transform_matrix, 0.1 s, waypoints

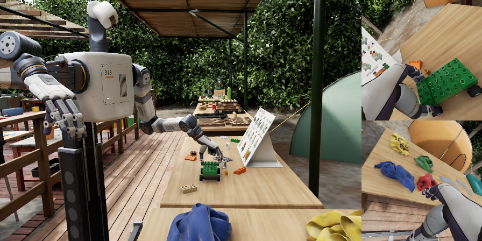R 359 -451 356, 0 0 -100, 100 0 0, 96, tips 15 -12 123, 21 106 124, 4 106 125, -13 107 122, -28 104 102. L 399 331 56, 0 0 -100, -93 -37 0, 58, tips 15 -9 125, 24 -82 125, 7 -82 125, -10 -43 56, -22 -41 51. Base. Camera 905 -874 468, -48 87 -15, 88 48 -4
right matrix: 0.000 1.000 0.000 0.359 1.000 0.000 0.000 -0.451 0.000 0.000 -1.000 0.356; gripper: 0.096; thumb: 0.015 -0.012 0.123; index: 0.021 0.106 0.124; middle: 0.004 0.106 0.125; ring: -0.013 0.107 0.122; little: -0.028 0.104 0.102
left matrix: 0.369 -0.929 0.000 0.399 -0.929 -0.369 -0.003 0.331 0.002 0.001 -1.000 0.056; gripper: 0.058; thumb: 0.015 -0.009 0.125; index: 0.024 -0.082 0.125; middle: 0.007 -0.082 0.125; ring: -0.010 -0.043 0.056; little: -0.022 -0.041 0.051
base: 0.000 0.000 0.000

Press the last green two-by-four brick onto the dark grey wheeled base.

right matrix: 0.000 1.000 0.000 0.359 1.000 0.000 0.000 -0.450 0.000 0.000 -1.000 0.356
left matrix: 0.379 -0.926 0.000 0.397 -0.926 -0.379 -0.003 0.331 0.003 0.002 -1.000 0.054; gripper: 0.042; thumb: 0.019 -0.056 0.111; index: 0.022 -0.056 0.120; middle: 0.005 -0.059 0.119; little: -0.021 -0.041 0.052
